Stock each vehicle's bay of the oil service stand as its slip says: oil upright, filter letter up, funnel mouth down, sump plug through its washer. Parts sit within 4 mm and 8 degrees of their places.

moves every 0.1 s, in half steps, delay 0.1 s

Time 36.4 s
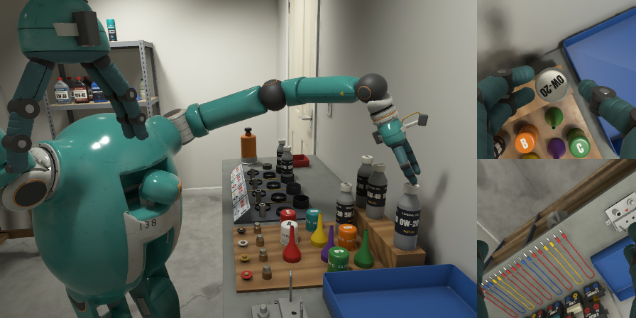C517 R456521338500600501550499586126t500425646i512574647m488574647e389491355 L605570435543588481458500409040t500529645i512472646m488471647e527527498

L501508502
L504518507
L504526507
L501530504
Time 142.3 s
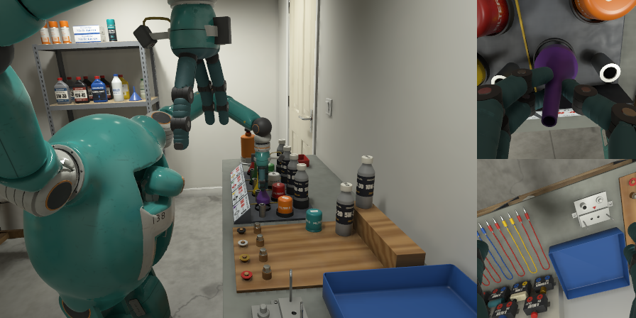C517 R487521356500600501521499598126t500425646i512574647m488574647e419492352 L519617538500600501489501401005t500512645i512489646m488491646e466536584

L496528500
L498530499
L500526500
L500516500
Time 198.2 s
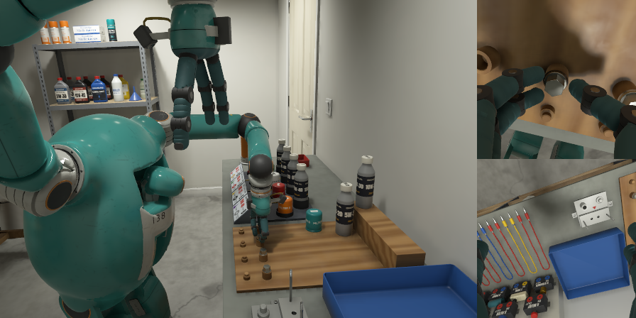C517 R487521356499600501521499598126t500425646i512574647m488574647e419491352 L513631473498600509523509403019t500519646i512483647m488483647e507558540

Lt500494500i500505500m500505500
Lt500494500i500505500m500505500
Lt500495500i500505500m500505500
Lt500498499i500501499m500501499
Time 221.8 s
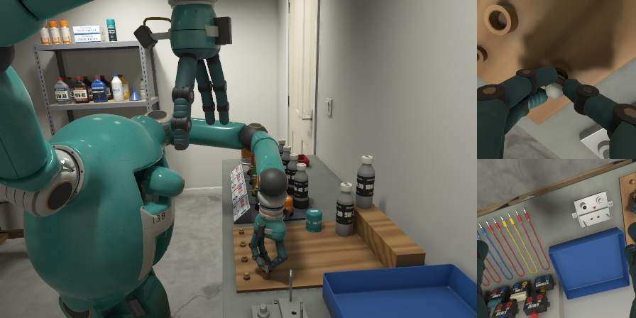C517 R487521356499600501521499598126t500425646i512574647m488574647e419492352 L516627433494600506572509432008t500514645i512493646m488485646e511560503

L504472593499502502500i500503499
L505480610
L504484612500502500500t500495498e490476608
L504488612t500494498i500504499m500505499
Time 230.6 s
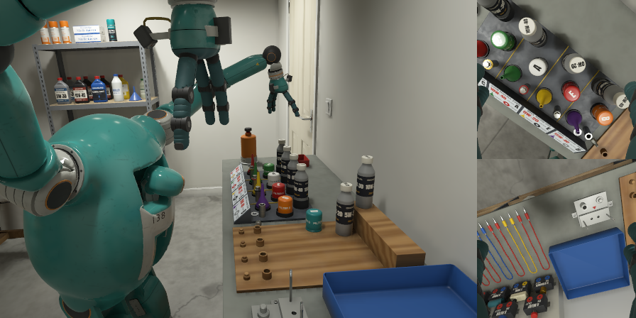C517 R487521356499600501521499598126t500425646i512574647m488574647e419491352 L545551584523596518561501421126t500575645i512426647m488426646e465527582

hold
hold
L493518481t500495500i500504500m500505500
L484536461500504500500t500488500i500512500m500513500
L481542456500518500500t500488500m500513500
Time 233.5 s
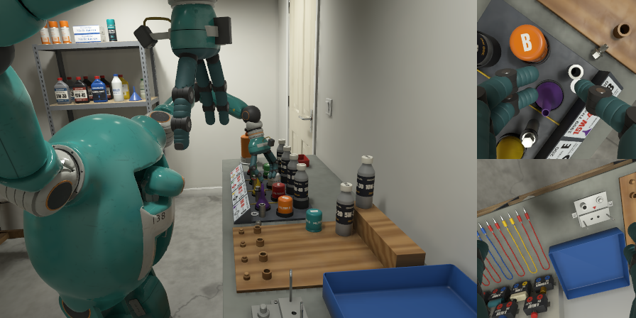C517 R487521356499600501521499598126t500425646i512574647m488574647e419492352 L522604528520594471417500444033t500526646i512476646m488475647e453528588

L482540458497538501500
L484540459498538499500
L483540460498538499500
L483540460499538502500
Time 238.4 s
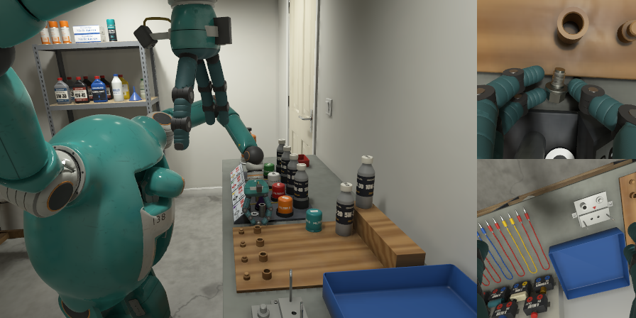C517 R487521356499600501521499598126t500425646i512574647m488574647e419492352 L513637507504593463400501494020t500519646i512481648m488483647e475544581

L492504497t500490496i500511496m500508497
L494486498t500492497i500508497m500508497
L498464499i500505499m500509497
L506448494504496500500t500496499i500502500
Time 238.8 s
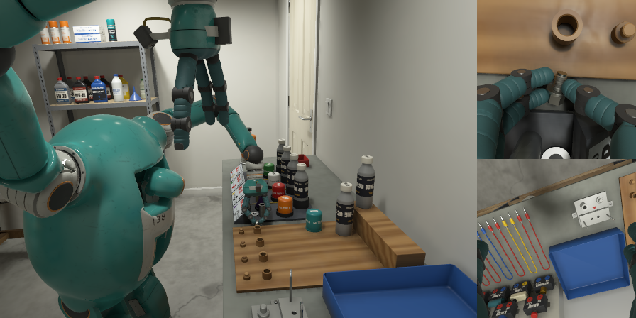C517 R487521356499600501521499598126t500425646i512574647m488574647e419492352 L512635507502593463400500494006t500512643i512490644m488488645e475544581

L510446485511492502500t500498500m500502500
L516462475517488504500t500498500i500502500m500502500
L521482468521486504500t500501503i500501502m500500503
L523494465522484502500t500501503m500500502e558506454
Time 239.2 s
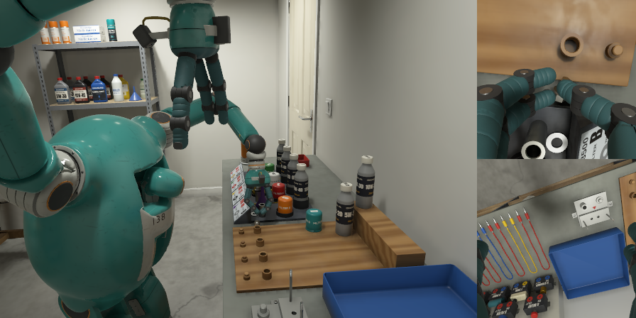C517 R487521356500600501521499598126t500425646i512574647m488574647e419492352 L515626503503597474401499486000t500509644i512492645m488492645e479541578

L520498473519486500500t500499502i500502501m500502501
Lt500496500i500504500m500504500
Lt500499500i500501500m500501500
L499500502t500496498i500503499m500503499
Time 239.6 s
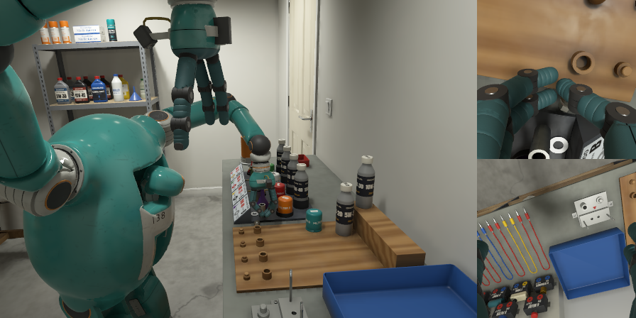C517 R487521356499600501521499598126t500425646i512574647m488574647e419491352 L518626499504598483402500480000t500508645i512494646m488494646e486542572

Lt500493497i500505498m500505498
Lt500492497i500506498m500506498
L498500503498500499500t500495497i500504498m500504498
R500500500 L491502511495502497500t500503500i500496500m500496500
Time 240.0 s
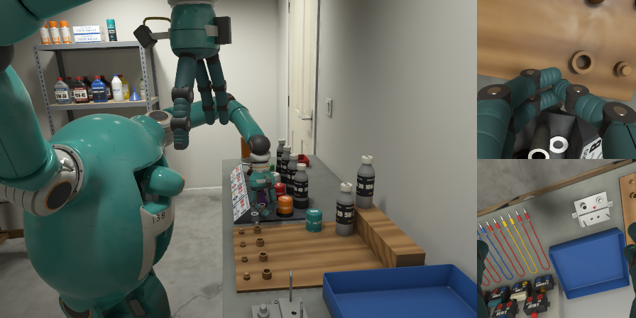C517 R487521356499600501521499598126t500425646i512574647m488574647e419491352 L518625499504598482402500480000t500504644i512496646m488496646e485542572

L485504516493502493500t500514501i500487501m500487501
L481504519491504492500t500518502i500483501m500483501
L481504519489504491500i500486501m500486501
L483506520489504491500
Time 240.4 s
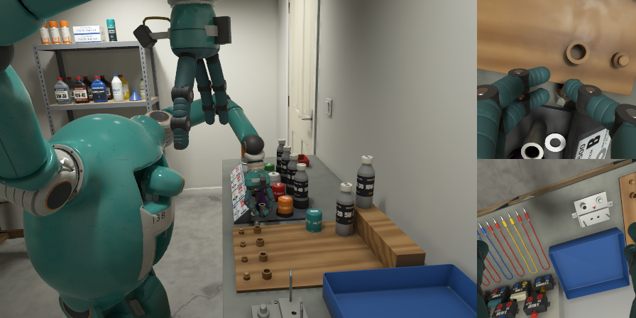C517 R487521356500600501521499598126t500425646i512574647m488574647e419491352 L515626503509597477402504482018t500519645i512483646m488483646e480541577

L485512519489504491500
L487518516489504491500
L492520512491502492500
L495520508493502493500
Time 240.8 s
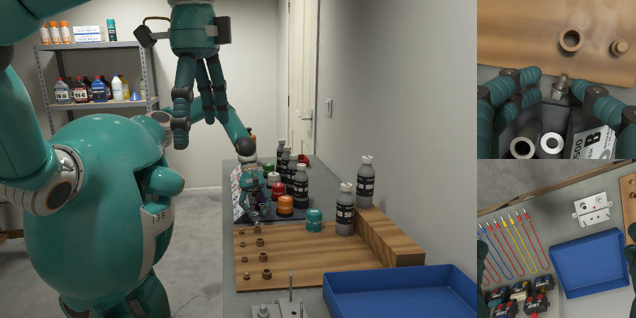C517 R487521356500600501521499598126t500425646i512574647m488574647e419491352 L512629506515594469402510484027t500523646i512478647m488478647e472540582

L497518505492502495500
L499510502495502497500
hold
hold
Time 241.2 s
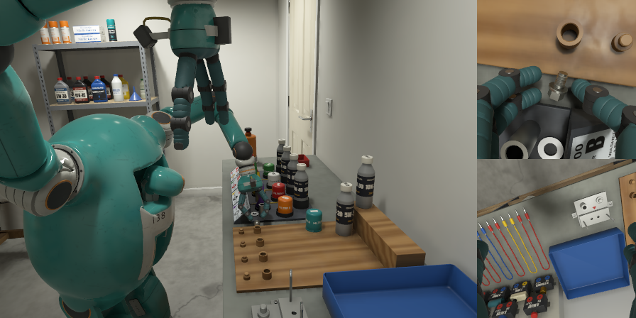C517 R487521356499600501521499598126t500425646i512574647m488574647e419491352 L511632507518592465402513485027t500523646i512478647m488478647e470540583

L502510501500500496500
L499520502500502493500
L497524501499502494500
L499522502
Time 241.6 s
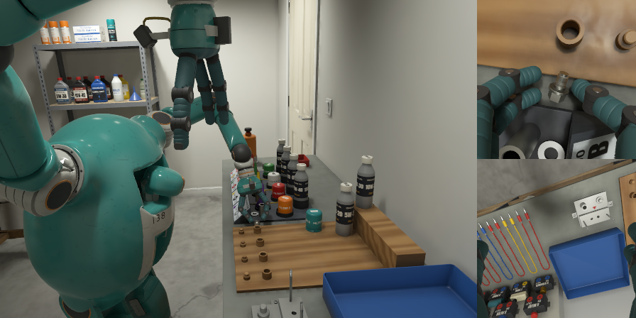C517 R487521356499600501521499598126t500425646i512574647m488574647e419491352 L511634507520591465402516486027t500523646i512478647m488478647e470541583

L500520500
L500518500
hold
hold
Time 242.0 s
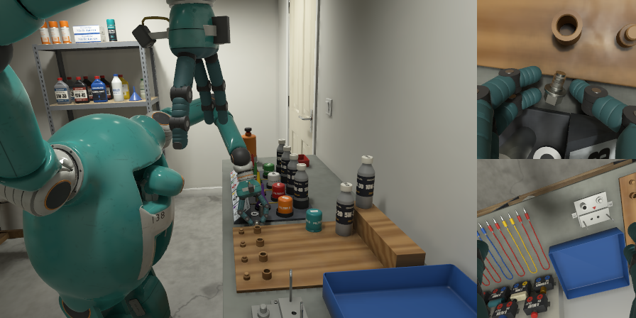C517 R487521356500600501521499598126t500425646i512574647m488574647e419491352 L511637507520591464402516486025t500521644i512478647m488478647e471543583

Lt500504502
L504512500
Lt500505502
L504504500508498495500
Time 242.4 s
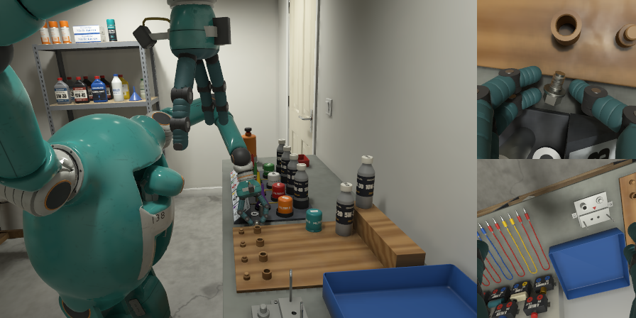C517 R487521356499600501521499598126t500425646i512574647m488574647e419491352 L511637507520591464402516486025t500520644i512478647m488478647e471543583

L504498500513498492500t500506503
L506498499516498489500
L504502500516498489500t500505502
L503506499510498492500
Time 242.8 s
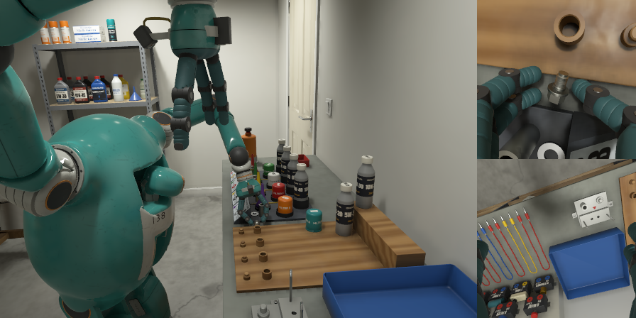C517 R487521356499600501521499598126t500425646i512574647m488574647e419491352 L512636507525593472403522487028t500524646i512478647m488478647e472544583

L502510501505498496500
L503514502
hold
L505514503t500503502
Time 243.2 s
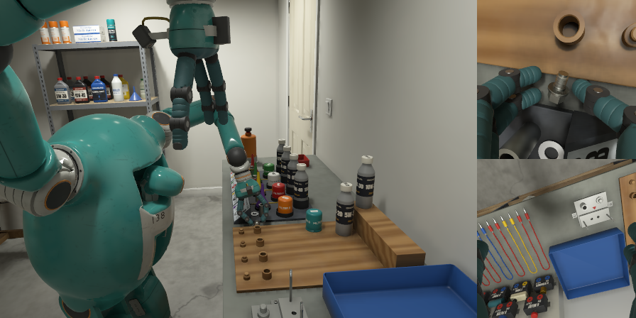C517 R487521356500600501521499598126t500425646i512574647m488574647e419491352 L511636507527593474404524487028t500523645i512478647m488478647e473544582

hold
L505514503
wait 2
L505506503
L506498506503496499500
L504498505503494499500
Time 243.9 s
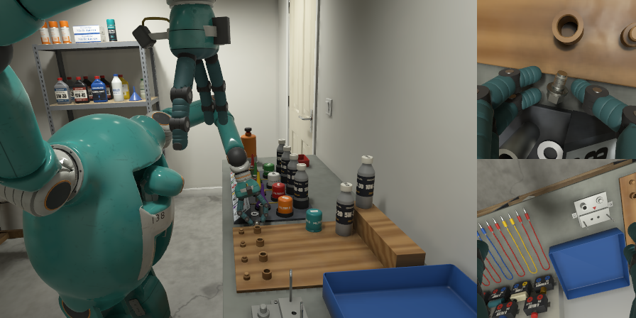C517 R487521356499600501521499598126t500425646i512574647m488574647e419491352 L511636507526593474404523487027t500523646i512478647m488478647e473544582

L502500504
L499504502t500499499
L499510502t500497499
L500512500t500497499
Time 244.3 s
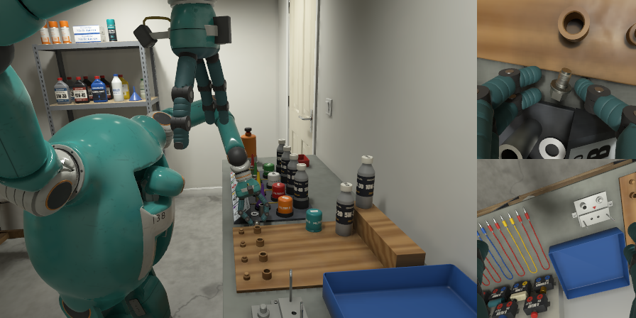C517 R487521356500600501521499598126t500425646i512574647m488574647e419491352 L512636508527593476404524484030t500526647i512478647m488478647e473544582

L501510498
hold
hold
hold
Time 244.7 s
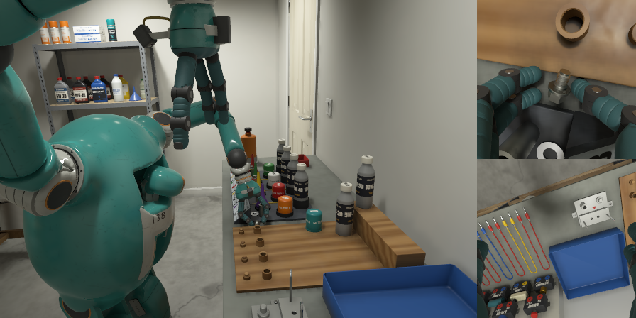C517 R487521356500600501521499598126t500425646i512574647m488574647e419491352 L512637508527593476404524484027t500522646i512478647m488478647e474546582

Lt500501500
Li500503501m500504500
hold
Lt500501500
Li500503501
Li500503501
Lt500501500i500504500
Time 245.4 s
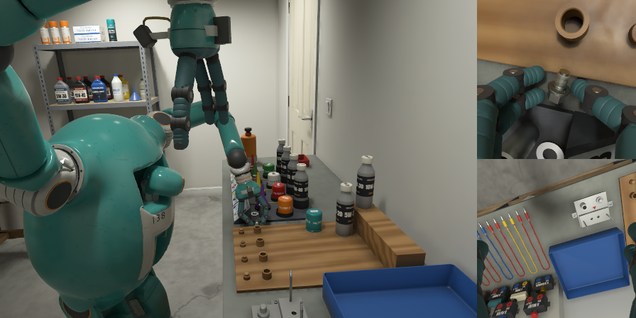C517 R487521356500600501521499598126t500425646i512574647m488574647e419491352 L512637508527593476404524484024t500522645i512481648m488482647e474546582

Li500505499
Li500505499
Li500505499
Li500505499
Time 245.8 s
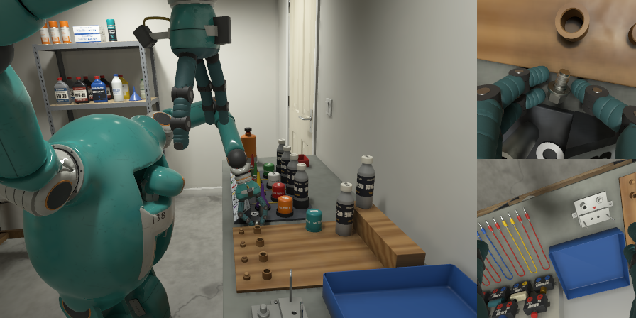C517 R487521356500600501521499598126t500425646i512574647m488574647e419491352 L512638508527593476404524484021t500522645i512486648m488482647e474546582

Li500505499
hold
hold
Lt500497501
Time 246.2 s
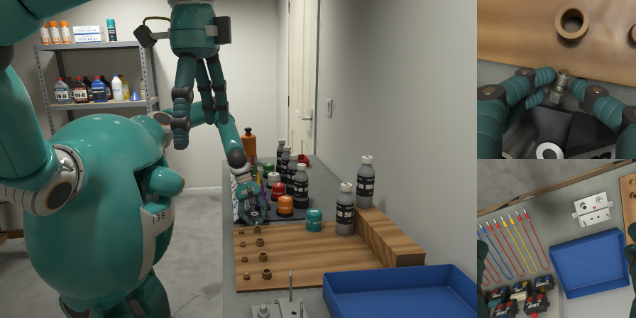C517 R487521356500600501521499598126t500425646i512574647m488574647e419491352 L512638508527593476404524484018t500522645i512492647m488482647e474546582

hold
Lt500498501
hold
hold
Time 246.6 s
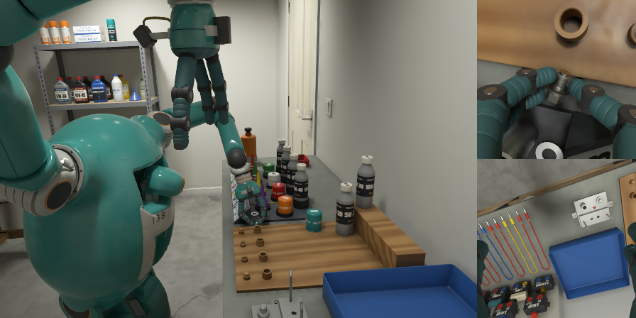C517 R487521356500600501521499598126t500425646i512574647m488574647e419491352 L512637508527593476404524484015t500520646i512492647m488482647e474546582

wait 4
Lt500496501i500502499m500503500
Lt500497501
Lt500496501m500503500
Lt500494499
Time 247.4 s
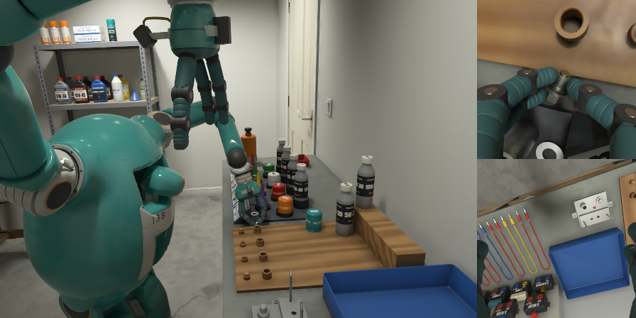C517 R487521356500600501521499598126t500425646i512574647m488574647e419491352 L512637508527593476404524484012t500518647i512493646m488484647e474546582

Lt500492498i500502499m500504500
Lt500490496m500505499
Lt500490496i500503498m500506498
hold
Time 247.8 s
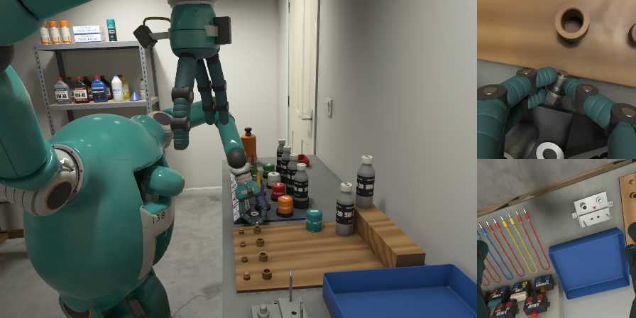C517 R487521356499600501521499598126t500425646i512574647m488574647e419491352 L512637508527593476404524484009t500514647i512492646m488483648e474546582

Lt500490496i500505498
Li500506498m500507498
hold
hold
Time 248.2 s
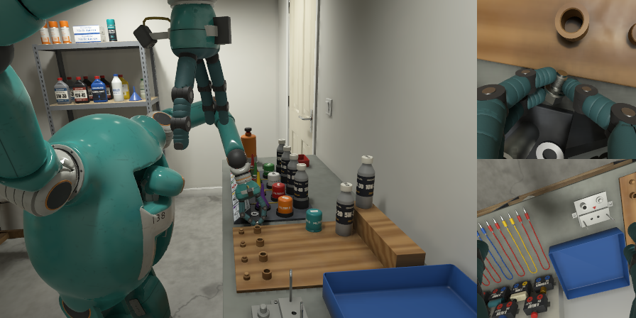C517 R487521356499600501521499598126t500425646i512574647m488574647e419491352 L512638508527593476404524484009t500514646i512492646m488483647e474546582

L500496500
L500492500
L500488500
L502484501
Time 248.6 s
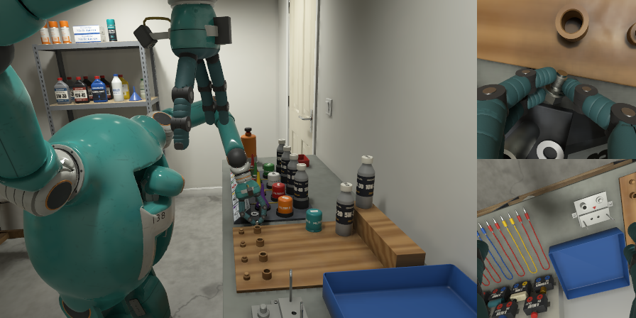C517 R487521356499600501521499598126t500425646i512574647m488574647e419491352 L512637508527593476404524484009t500514646i512492646m488483648e473545582

L502480501
L500476500
L500474500
L500472500
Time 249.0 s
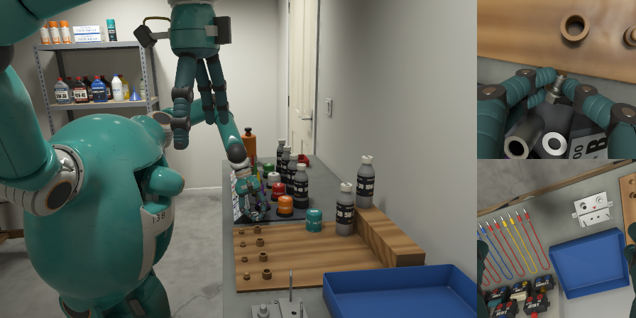C517 R487521356500600501521499598126t500425646i512574647m488574647e419491352 L512632508527593476404524484009t500514646i512492646m488483648e472543583

L500472500
L500474500
L500486500
hold
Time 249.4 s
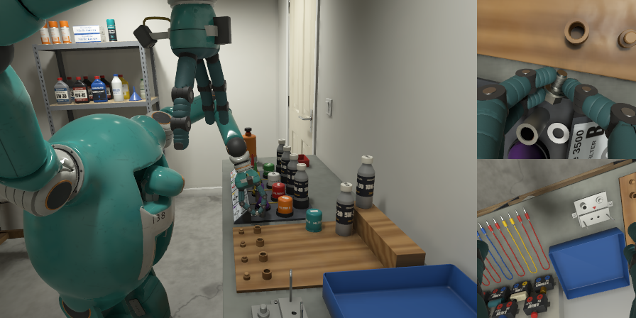C517 R487521356499600501521499598126t500425646i512574647m488574647e419491352 L512626508527593476404524484009t500514646i512492646m488483648e470540583

hold
hold
L507498490502496501500
L514498478505492503500e537506479
L522498469511488505500
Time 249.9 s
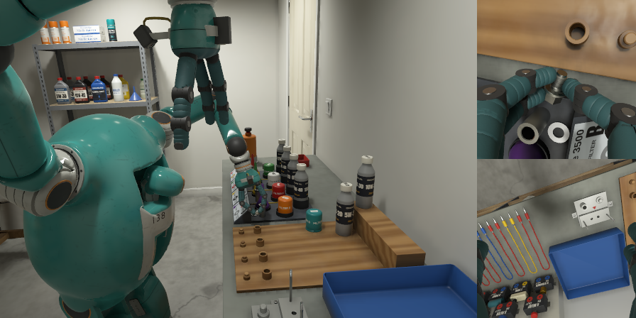C517 R487521356499600501521499598126t500425646i512574647m488574647e419491352 L512626507527593476404524484009t500514646i512492646m488483648e471540583

L524496466515484507500
L526496464516482508500
L526498464518480509500
L525500461519480508500
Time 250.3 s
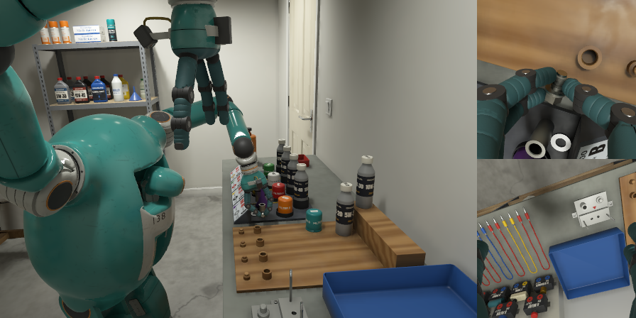C517 R487521356499600501521499598126t500425646i512574647m488574647e419492352 L517626500524596488405521475009t500514646i512492646m488483648e484543574

L525500461517480506500
L524502463516482508500
L524502463516482508500
L524504463516482508500
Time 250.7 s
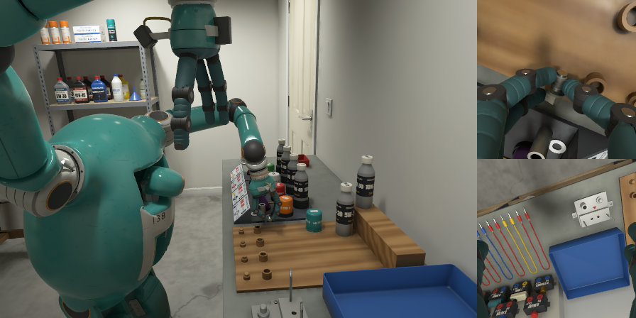C517 R487521356499600501521499598126t500425646i512574647m488574647e419492352 L522626493519598504408519464009t500514646i512492646m488483648e497547560

L526504464517480506500
L526506464517480506500
L525506461516482508500
L523510465516482508500
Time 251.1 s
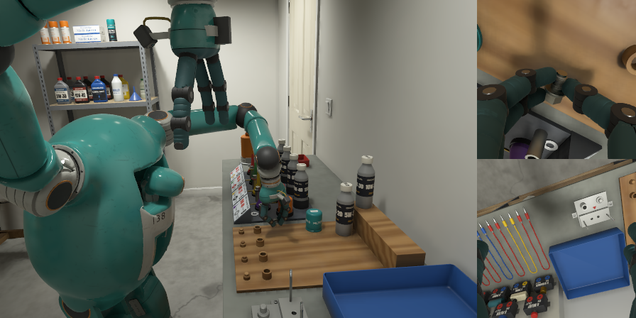C517 R487521356499600501521499598126t500425646i512574647m488574647e419492352 L527627485511598519413519454009t500514646i512492646m488483648e506550544

L521514468516482508500
L516522475516484505500
L510526485511488505500
L504526493506492502500
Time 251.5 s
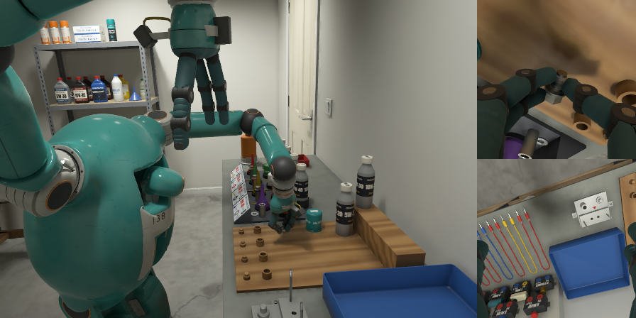C517 R487521356499600501521499598126t500425646i512574647m488574647e419492352 L532630479502595531419520445009t500513646i512492646m488483648e511554529

L503522499
L500516500500500500500
L500512500
hold
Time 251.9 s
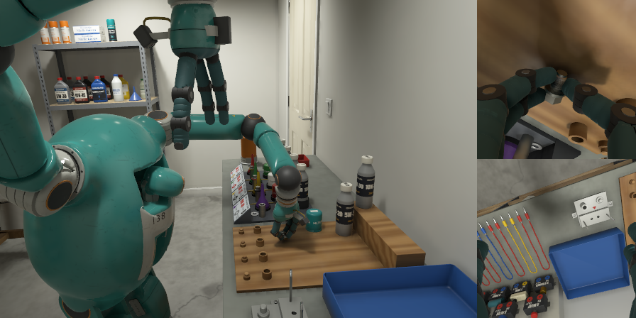C517 R487521356499600501521499598126t500425646i512574647m488574647e419492352 L532634478500594534421520443009t500513646i512492646m488483648e511557526

hold
hold
L500502500t500499500i500501500m500504499
Lt500499500i500501500m500501500
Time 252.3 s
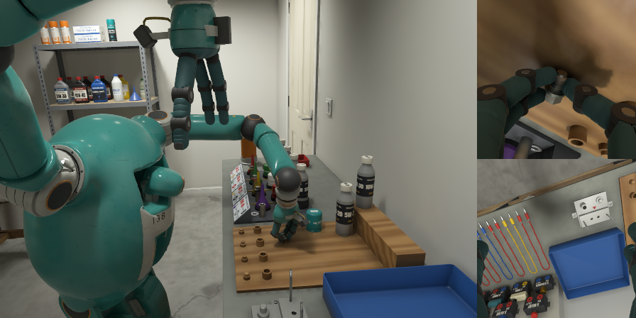C517 R487521356499600501521499598126t500425646i512574647m488574647e419492352 L532635478500594533420520443009t500513646i512492646m488483648e511557526

Lt500502500i500499500m500498500
Lt500503500i500497500m500497500
Lt500505500i500496500m500496500
Lt500510500i500490499m500494499
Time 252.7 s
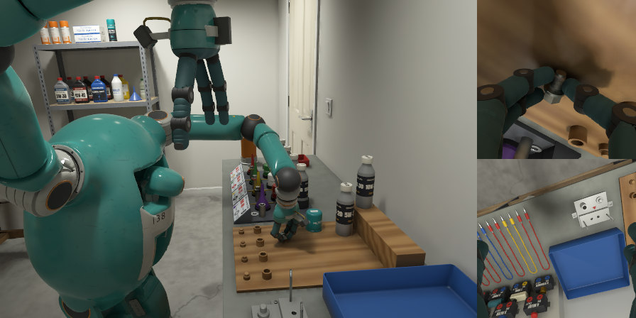C517 R487521356499600501521499598126t500425646i512574647m488574647e419492352 L532635478500594533420520443012t500514646i512489647m488480648e511557526

Lt500520500i500482500m500487499
Lt500530499i500476500m500481499
Lt500539497i500473500m500476499
L497504501t500547495i500473500m500474499
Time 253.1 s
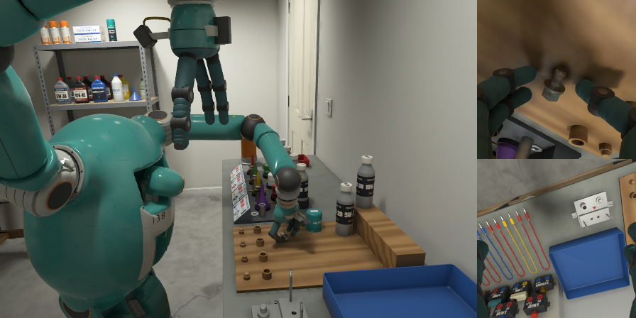C517 R487521356499600501521499598126t500425646i512574647m488574647e419492352 L533635478500594533421520443046t500531644i512469647m488465647e511557526

Lt500546493i500477500m500479500
Lt500540493m500489500
Lt500531492
Lt500520494
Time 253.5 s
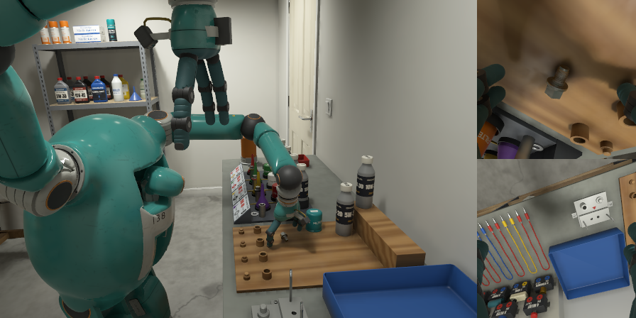C517 R487521356499600501521499598126t500425646i512574647m488574647e419492352 L533634478499595533420519443110t500570641i512443647m488442647e511557526

Lt500509498
Lt500500502
Lt500494504
L498508499t500490505
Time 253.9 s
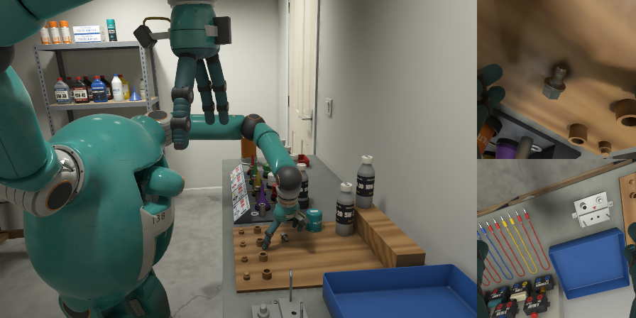C517 R487521356499600501521499598126t500425646i512574647m488574647e419492352 L532635478499595532420518443122t500581638i512442647m488442647e511557526

Lt500486505
L501508503t500482506
L502494504t500479506
L504472505t500476506
